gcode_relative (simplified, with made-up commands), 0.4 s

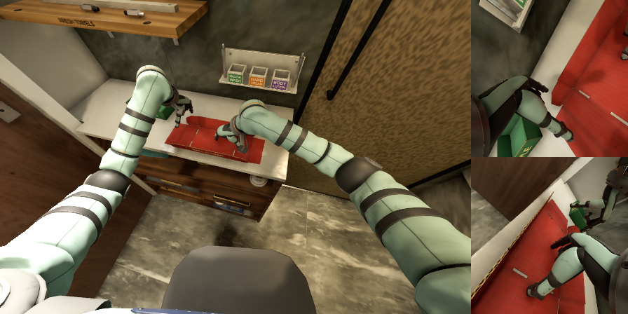R 541 64 811, 13 -5 -99, 38 93 0, 58, tips 14 -9 102, 13 88 104, 5 37 63. L 620 234 856, -6 19 -98, -93 34 12, 60, tips 13 10 103, 13 -87 104, 5 -37 63. Base. Camera 176 6 1283, 54 4 -84, 6 -100 -1

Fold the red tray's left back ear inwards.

T1 G91 G1 X0.0 Y0.0 Z0.0 A0.0 B0.0 C0.0 S43.6
T2 G91 G1 X-16.9 Y8.1 Z-14.5 A3.0 B7.8 C0.0 S59.4
